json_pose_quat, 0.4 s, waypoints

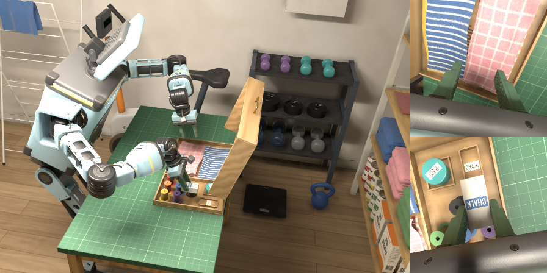R 549 -217 104, 42 1 -91, 0 -100 -1, 33. L 501 72 154, 25 1 -97, -97 0 -25, 50. Base. Camera 796 -1521 1280, -11 81 -57, 98 17 4
{"right": {"position": [0.549, -0.217, 0.104], "rotation": [0.006, -0.976, 0.003, -0.216], "gripper": 0.033}, "left": {"position": [0.501, 0.072, 0.154], "rotation": [0.092, -0.703, 0.701, -0.085], "gripper": 0.050}, "base": [0.000, 0.000, 0.000]}

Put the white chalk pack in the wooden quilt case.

{"right": {"position": [0.613, -0.214, 0.084], "rotation": [0.006, -0.976, 0.004, -0.217], "gripper": 0.032}, "left": {"position": [0.501, 0.071, 0.155], "rotation": [0.092, -0.702, 0.701, -0.086]}}
